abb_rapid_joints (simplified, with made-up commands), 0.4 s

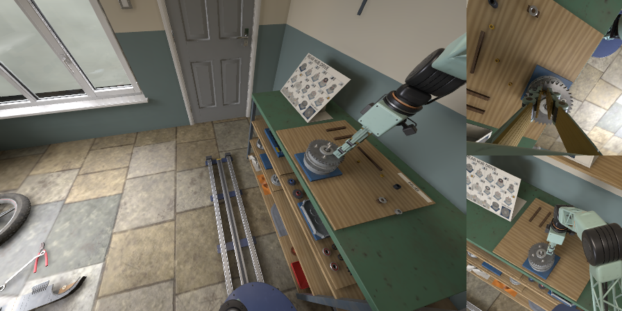R joints -25 29 108 15 43 109, 653 352 147, -6 16 -98, -99 7 8, 12. Torso joints 42. Camera 25 272 647, 38 52 -77, 81 -59 0
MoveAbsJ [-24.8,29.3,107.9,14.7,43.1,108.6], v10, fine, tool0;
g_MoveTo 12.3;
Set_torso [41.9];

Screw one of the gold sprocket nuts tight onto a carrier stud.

MoveAbsJ [-24.9,29.5,107.6,14.5,43.4,109.4], v10, fine, tool0;
g_MoveTo 19.6;
